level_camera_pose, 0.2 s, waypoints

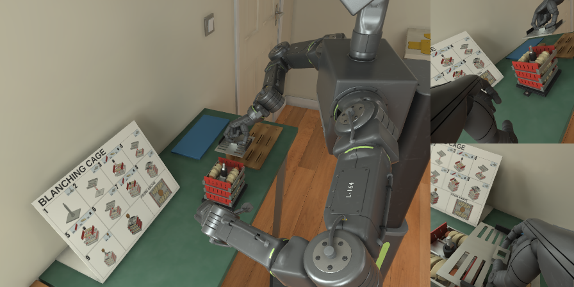R 34 694 935, -19 90 -38, -90 0 44, 10, tips 15 24 90, 15 54 92, 5 38 53, -8 35 47, -18 35 43. L -31 722 620, 20 93 31, 59 14 -79, 18, tips 14 -18 90, 14 -61 91, 5 -36 62, -8 -34 56, -18 -33 50. Base. Camera 855, -3 59 81, 100 5 0
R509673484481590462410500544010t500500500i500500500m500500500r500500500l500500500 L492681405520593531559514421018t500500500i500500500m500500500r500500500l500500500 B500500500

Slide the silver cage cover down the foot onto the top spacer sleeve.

R506674478481590462410500544000t500506497i501492496r500499501l500499501 L492680405520593531559514421018
